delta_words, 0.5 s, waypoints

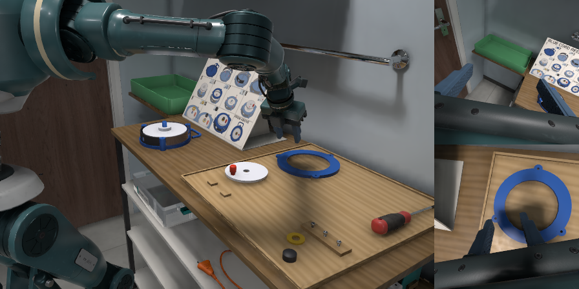R 201 367 969, 28 88 38, 79 1 -61, 45. L -593 41 1247, 58 38 72, 78 1 -63, 110. Base. Camera 459, 0 38 93, 100 0 0

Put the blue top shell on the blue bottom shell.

R right 108 down 22 near 60 tipnear 1 cw 7 L right 0 B500500500
